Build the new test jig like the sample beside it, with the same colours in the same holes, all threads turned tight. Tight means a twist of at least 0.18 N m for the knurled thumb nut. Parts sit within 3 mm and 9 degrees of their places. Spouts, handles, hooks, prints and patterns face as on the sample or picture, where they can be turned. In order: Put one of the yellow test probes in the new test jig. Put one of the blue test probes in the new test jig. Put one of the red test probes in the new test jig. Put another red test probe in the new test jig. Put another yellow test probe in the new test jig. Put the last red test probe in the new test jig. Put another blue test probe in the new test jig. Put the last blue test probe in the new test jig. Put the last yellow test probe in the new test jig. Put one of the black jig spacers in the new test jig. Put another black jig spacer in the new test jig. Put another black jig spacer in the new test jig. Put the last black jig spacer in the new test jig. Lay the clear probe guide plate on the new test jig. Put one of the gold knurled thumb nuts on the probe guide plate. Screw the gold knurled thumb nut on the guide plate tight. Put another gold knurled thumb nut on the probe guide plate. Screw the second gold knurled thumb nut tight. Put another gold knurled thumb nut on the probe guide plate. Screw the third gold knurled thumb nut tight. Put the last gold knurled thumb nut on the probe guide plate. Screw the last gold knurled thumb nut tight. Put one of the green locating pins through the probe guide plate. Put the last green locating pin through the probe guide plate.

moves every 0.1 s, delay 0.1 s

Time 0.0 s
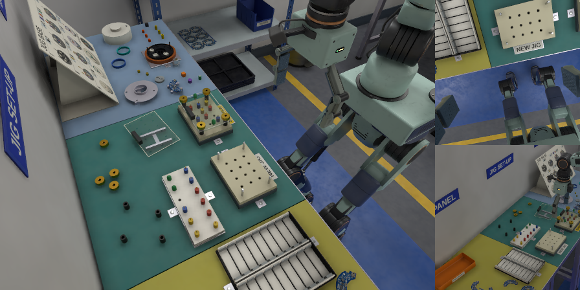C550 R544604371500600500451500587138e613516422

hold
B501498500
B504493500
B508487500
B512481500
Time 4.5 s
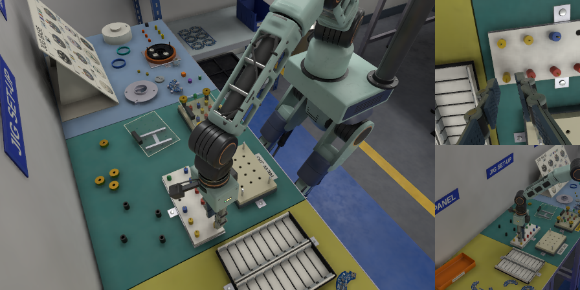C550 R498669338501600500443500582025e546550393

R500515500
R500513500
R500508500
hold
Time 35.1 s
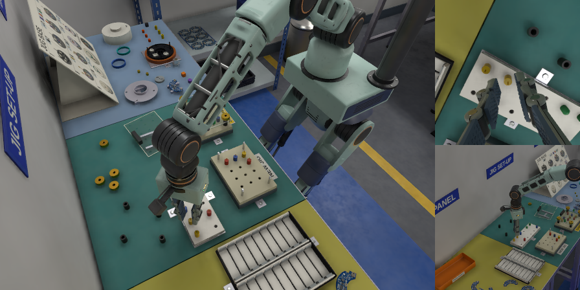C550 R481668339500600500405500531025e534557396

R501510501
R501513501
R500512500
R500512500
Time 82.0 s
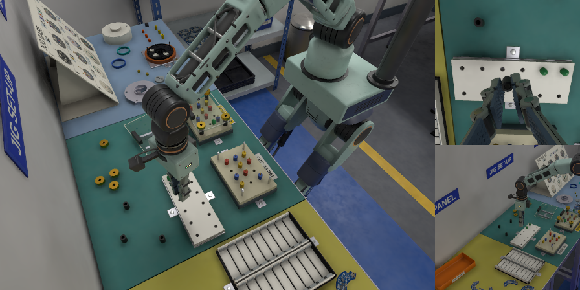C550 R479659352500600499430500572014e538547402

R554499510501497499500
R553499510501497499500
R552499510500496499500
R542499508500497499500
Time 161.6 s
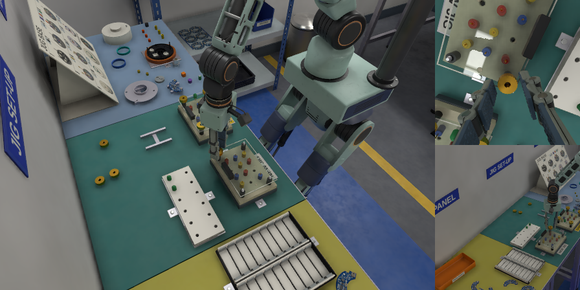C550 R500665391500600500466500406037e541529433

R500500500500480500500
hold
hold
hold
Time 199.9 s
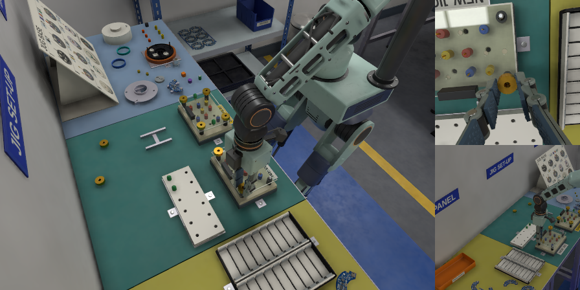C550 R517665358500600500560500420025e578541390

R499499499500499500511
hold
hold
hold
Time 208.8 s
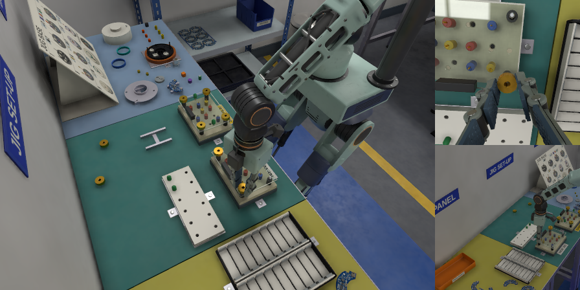C550 R516664358501600499567499426026e577540391

R500501500501514501500
hold
hold
R501501500500507500500e508507493
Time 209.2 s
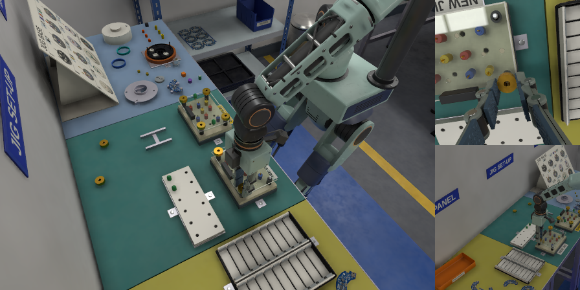C550 R516664358500600500554500416026e581543388

R501501500500511500500e513512489
R500501500501511500500
R500501500501509500500e508509492
hold
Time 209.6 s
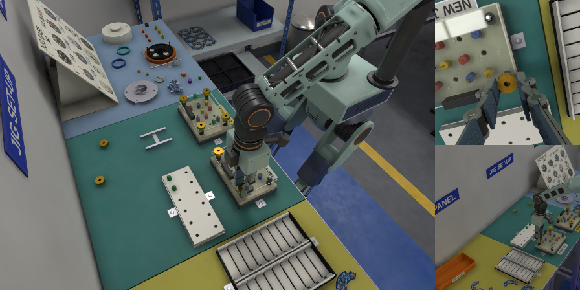C550 R516664358500600500544500410026e584546385

hold
R500501500500502500511
hold
R500500500
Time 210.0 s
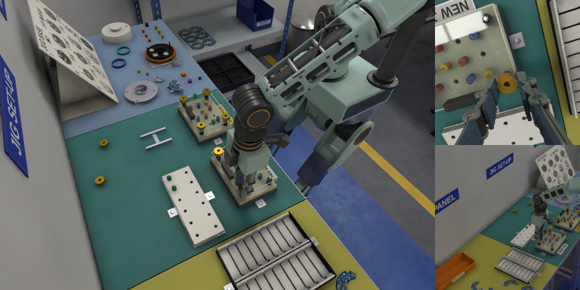C550 R517665358500600500541500409033e586547384

hold
R500498500500499500500
R500493500500492500500
R498488500500485500503
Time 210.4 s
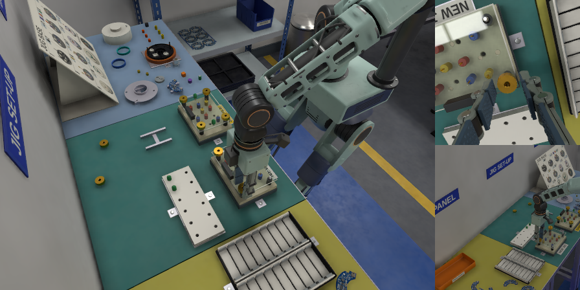C550 R517664358500600500542500409037e586547384

R488486502500479499500
R475489504501475499500
R462494507501470498500
R455498508502464498500
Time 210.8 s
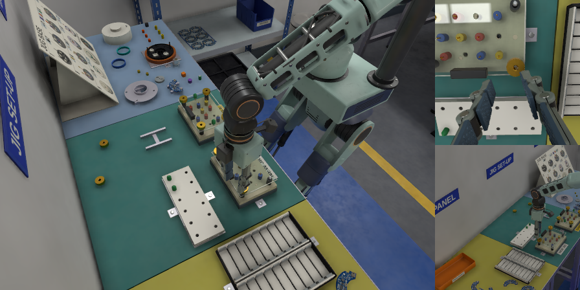C550 R509659359501600501570500428040e581544387

R452500509502461498500
R453500508502461499500
R453500509502461500500e464514501
R453500509502461500500
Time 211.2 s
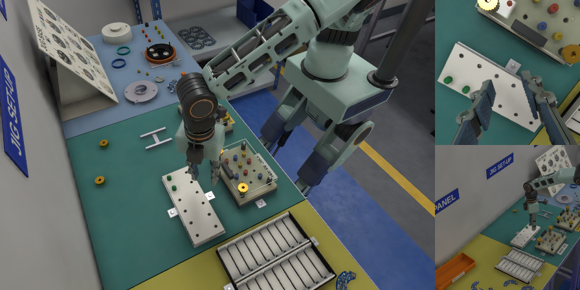C550 R489659363501600506598500478040e563548387

R452501509502461500500
R452500509502461501500
R452500508502461501500
R453500508502461502500
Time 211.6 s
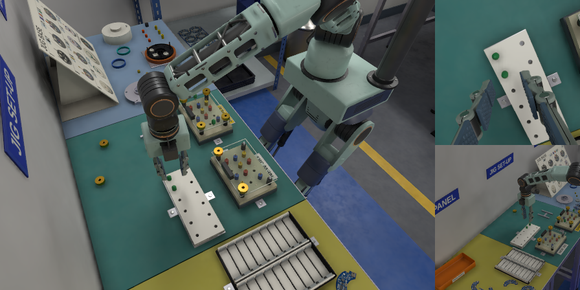C550 R468659367497600510594499535040e548554389

R452500509501461502500
R452500508501461502500
R452500508501461503500
R452500508501461504500
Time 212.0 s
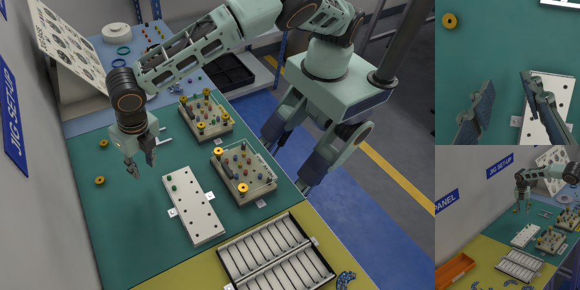C550 R447659370489599509558499581040e534560394

R452500508500461504500
R452500508500461503500
R452501509500461503500
R455503508499463503500
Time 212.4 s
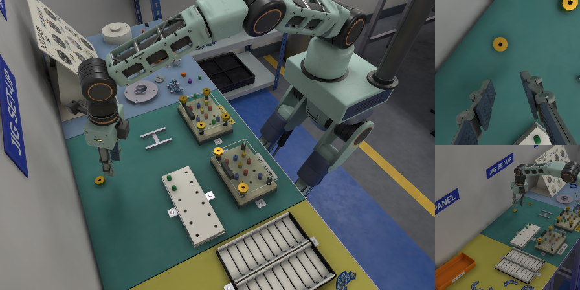C550 R427659374483598501504499600040e520568403

R466517506499472503500
R478531503499482502500
R490534500
R497527500499498501500
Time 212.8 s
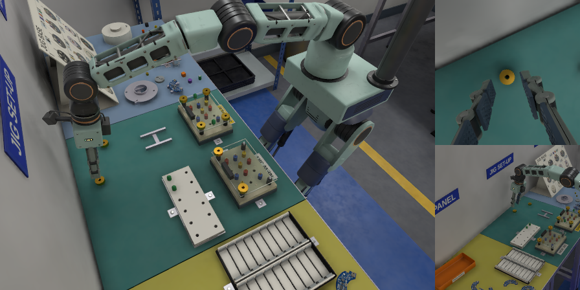C550 R414667376481598494468500595040e508583412

R500515499
hold
hold
hold
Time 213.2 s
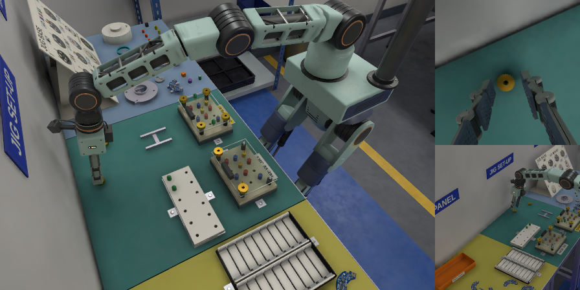C550 R414673376481598493467500594040e507587412

hold
R501508498
R501514497
R501517497
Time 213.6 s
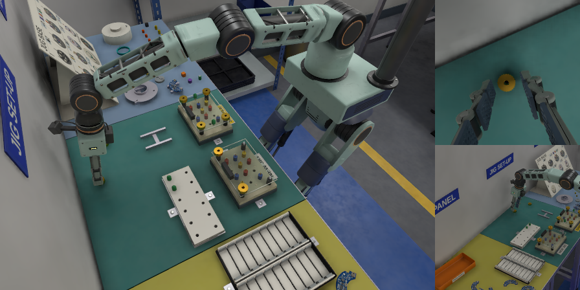C550 R414675375481598493467500595040e507587412

R500513499
R500508500
hold
hold
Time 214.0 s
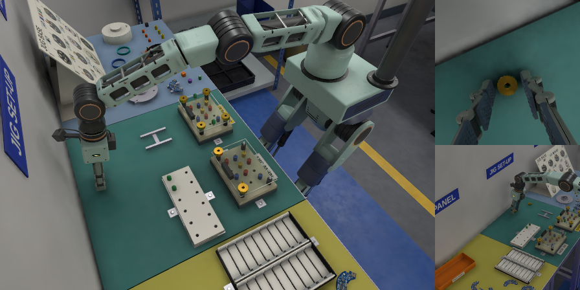C550 R414680375480598493467500595040e507591411

R500500500500500500460
R500500500
hold
hold
hold
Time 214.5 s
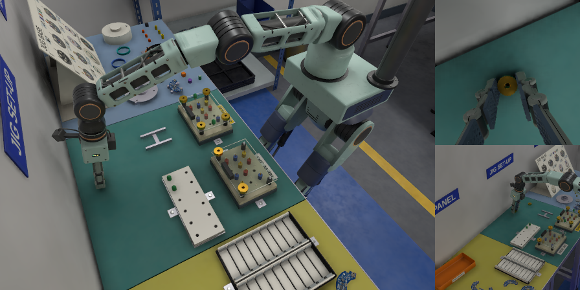C550 R414680375480598493467500595026e507591411

hold
hold
hold
R500496500
R500491500
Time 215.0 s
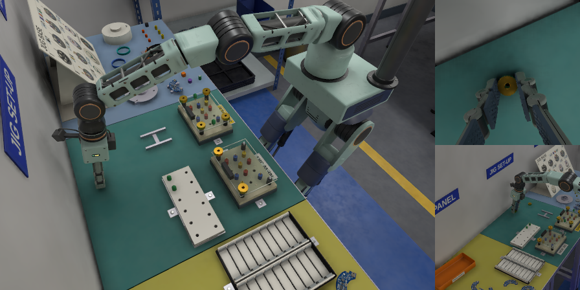C550 R414680375481598493467500595026e507591411

R500480500
R501469500
R504458500500498500500
R509457502501495500500
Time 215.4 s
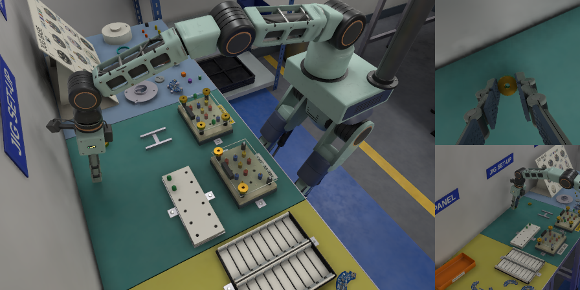C550 R414669375480598493467500594026e508586412

R521470505501486500500e518453500
R534488507500477500500
R543496509500471499500
R549498510500468499500
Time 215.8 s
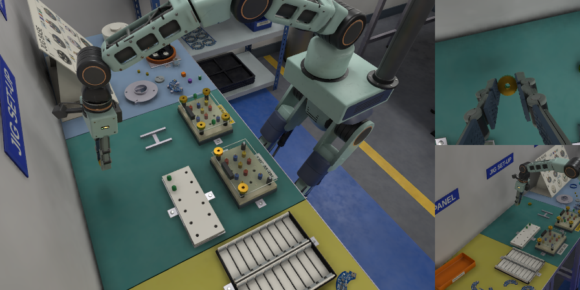C550 R425659377482598488445500583026e515566413

R552500511500466499500
R554500512501465499500
R553500512501465499500
R553501512500465499500
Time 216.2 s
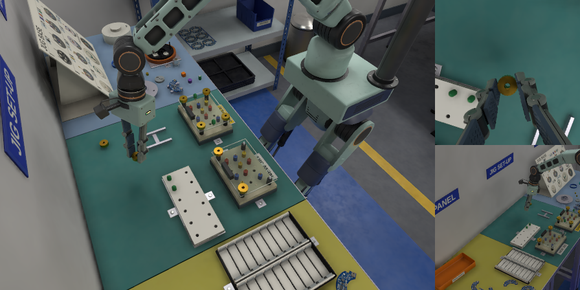C550 R447659382489598481411499546026e523547422

R552501512500465499500
R552500512501465499500
R552500512501465499500
R552500512501465498500
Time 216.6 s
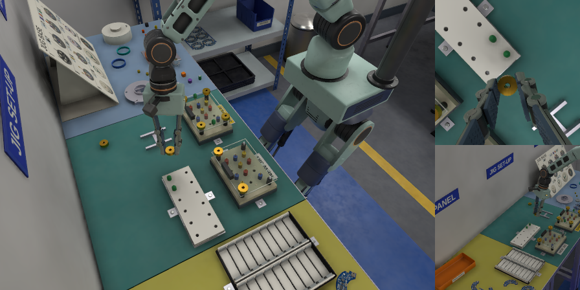C550 R469659387500598479400499495026e530537433

R552500512500465498500e515487512
R551500512500466499500e516487510
R552500512500465499500
R552500512501465499500
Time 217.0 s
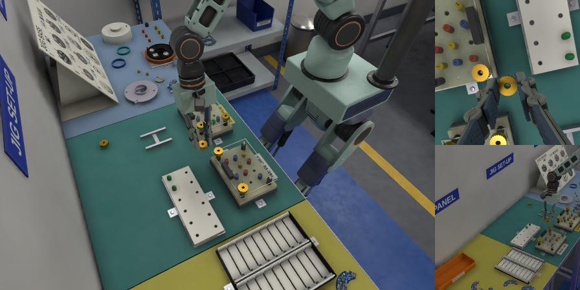C550 R492659393510598482416499447026e537530439

R552500512500465499500
R550500512500466499500
R543500511500471499500
R533501508501478500500
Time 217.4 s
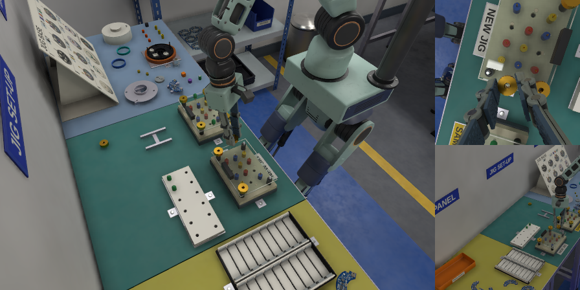C550 R513659398518598490453500412026e544525443

R520501505501486500500
R508501501500494499500
R501501500
hold
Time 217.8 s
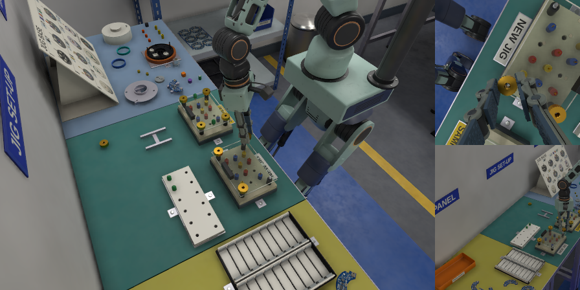C550 R521659400520598494469500405026e548523443

R500500500
hold
hold
R498507502
R496513503
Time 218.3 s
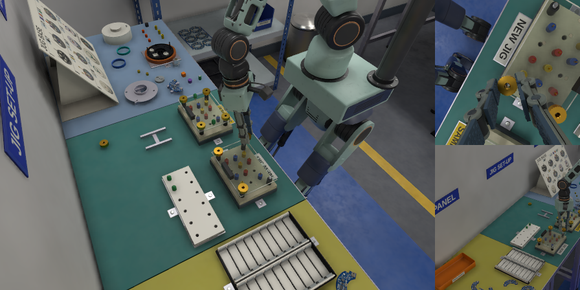C550 R521660400520598493469500405026e548524443

R496514502
R498510501500502500500
R500505500500513501500
R500503500500526501500
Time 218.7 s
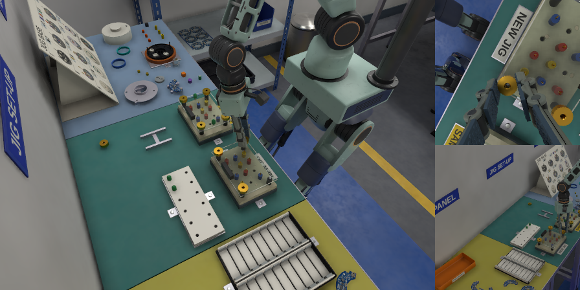C550 R519664401520598493466500406026e543526442

R500503501500532500500
R500503501500532500500
R500503501500532500500
R500503500500532500500
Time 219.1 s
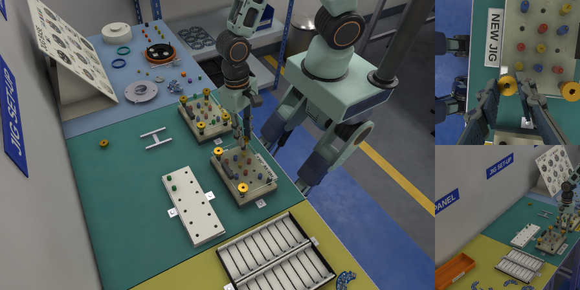C550 R519664401515598485428500431026e547524443

R501503500500533500500
R500502500501533500500
R500502500501532500500
R500502501500532500500
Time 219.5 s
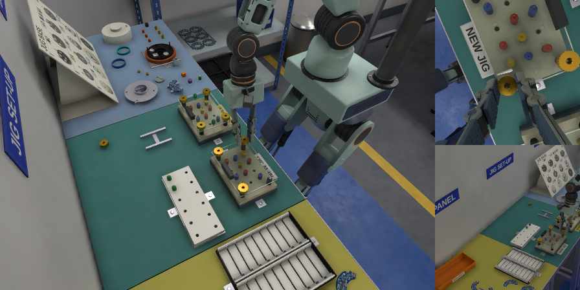C550 R520664401506598480404500472026e552522443

R500502501500533500500
R500502500501533500500
R500502500501533500500
R500502501500533500500
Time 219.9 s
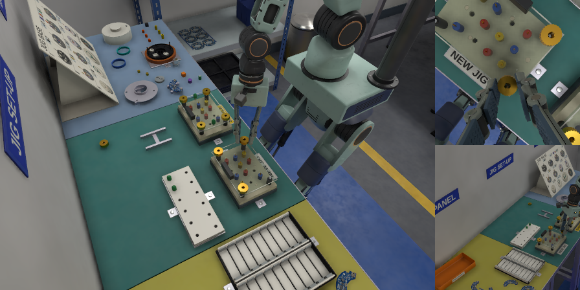C550 R520664401496598480402500519026e557520441

R500502501500533500500
R500502501500530500500
R500502501500519500500
hold
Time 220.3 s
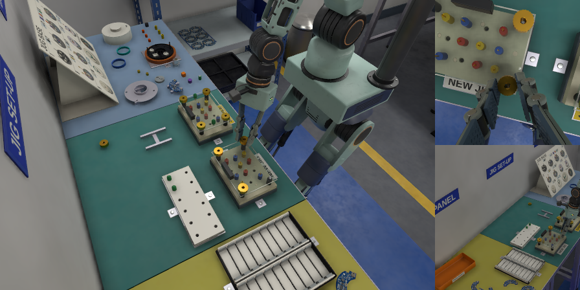C550 R520664401487598483420500560026e563519437

R499502501500502500500
hold
hold
R499502501500500500511
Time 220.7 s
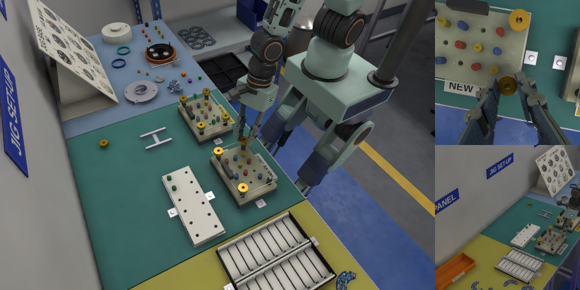C550 R520664401487598483422500562026e564519436

hold
hold
hold
R500500500500499500500
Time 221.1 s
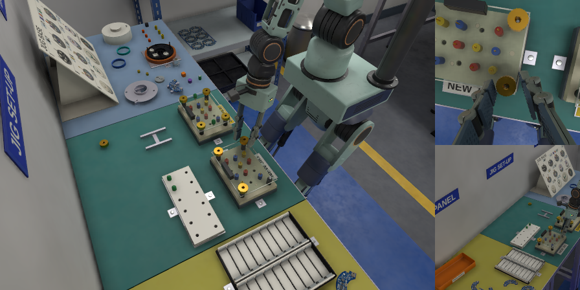C550 R520665401487598483421500562037e563519436

R500500500501490500500
R500500499502478499500
R500500499503465498500
R500500499504456498500
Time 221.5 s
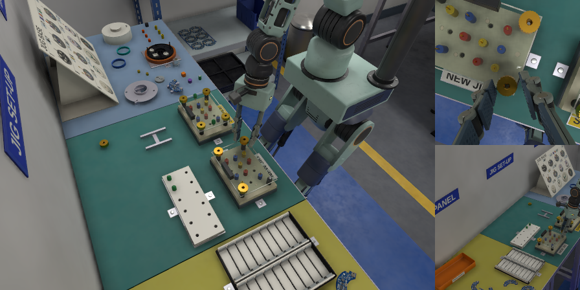C550 R520665401492598483410500543037e562519437

R500500499505452499500e488504499
R501500499505451500500
R501500499504450501500
R499500500504450502500
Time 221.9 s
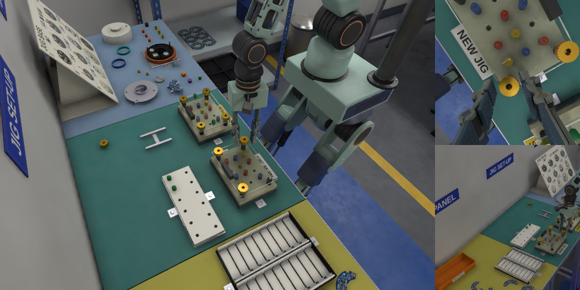C550 R520665400503599489404500472037e556521437

R499500500504451503500
R500500500503450504500
R500500500502451504500
R500500500502454504500
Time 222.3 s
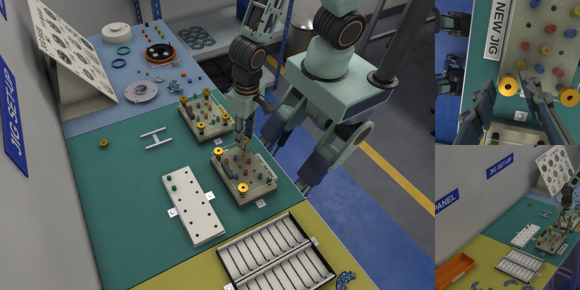C550 R520665401504600497448500414037e553522437

R499500499501463503500
R500500499500474502463
R500500500500487502500
R500500500500496501500
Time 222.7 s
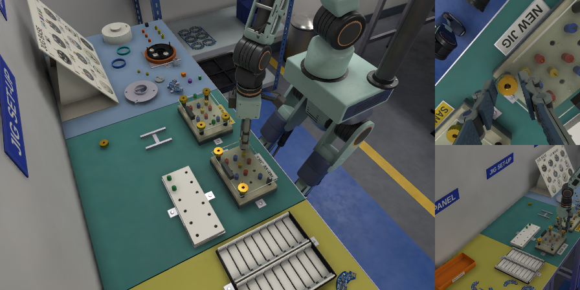C550 R520665400500600500495500400030e552522438

hold
hold
hold
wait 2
R500500500500522500500
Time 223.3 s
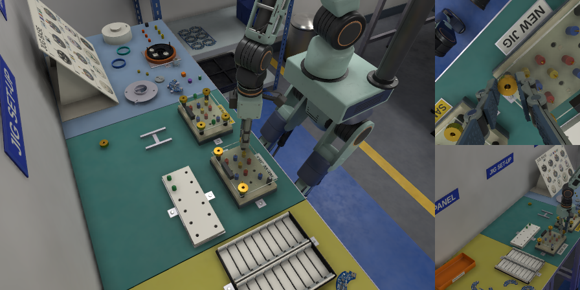C550 R520665400500600500496500400026e553522438

R500500500500544500500
R500500500500551500500
R500500500500552500500
R500500500500552500500
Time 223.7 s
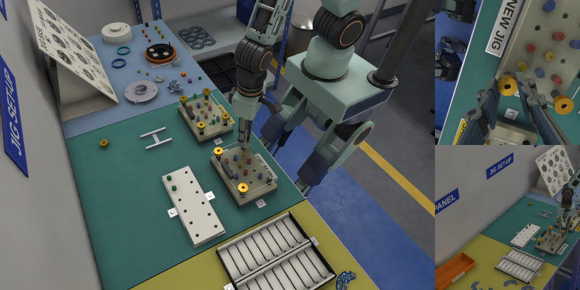C550 R520665400500600500448500415026e555522436

R500500500500552500500
R500500500500552500500
R500500500500552500500
R500500500500553500500e507500489
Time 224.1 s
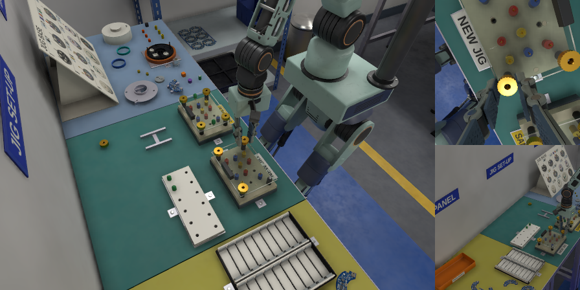C550 R520665400499600500403499476026e557522432

R500500500500552500500
R500500500500552500500
R500500500500551500500
R500500500500552500500
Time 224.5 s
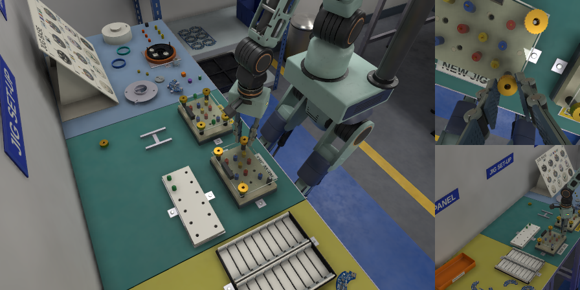C550 R520665400500600500414500551026e560522428

R500500500500552500500
R500500500500552500500
R500500501500552500500
R500500501500552500500
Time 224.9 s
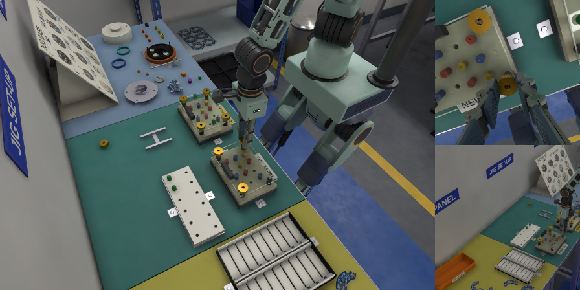C550 R520665400500600500475500597026e563522424

R500500501500552500500
R500500501500552500500
R500500501500552500500
R500500501500552500500e511504486
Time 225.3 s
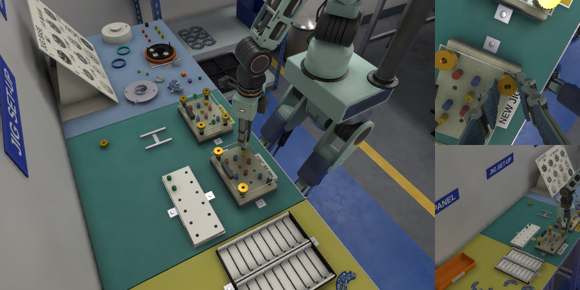C550 R520665400500600500551500586026e566523421

R500500501500552500500
R500500501501552500500
R500500501501552500500
R500500501501552501500
